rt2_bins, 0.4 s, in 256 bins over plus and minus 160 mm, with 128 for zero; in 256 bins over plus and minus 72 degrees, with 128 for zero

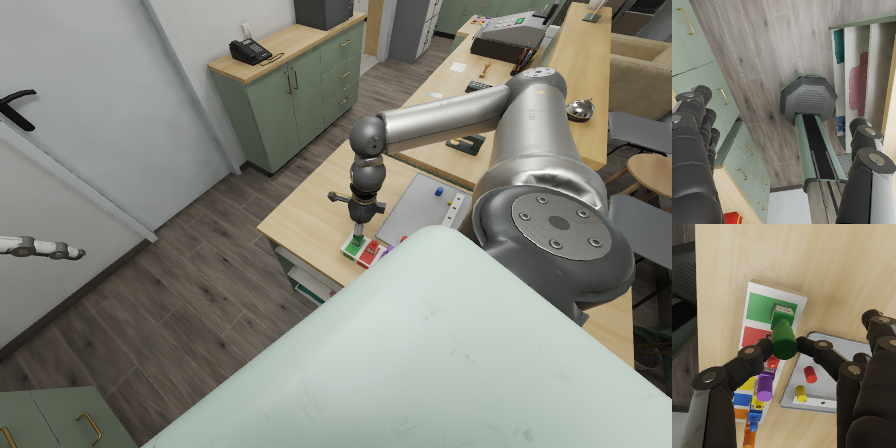R 353 -326 1001, 4 -5 -100, 61 -79 6, 18, tips 0 -19 144, 23 78 145, 0 17 146, -23 78 145. L 491 269 1254, 0 0 -100, 0 -100 0, 126, tips 0 76 145, 23 -74 147, 0 -74 147, -23 -74 147. Base. Head -38 57. Camera 110 -44 1578, 43 -34 -84, -62 -79 0

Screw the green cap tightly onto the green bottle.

0 128 126 113 128 128 141 248 128 128 128 128 128 128 128 128 128 128 128 128 128 128 128 128 128 128 0 128 128 128 128 128 128 128 128 128 128 128 128 128 128 128 128 128
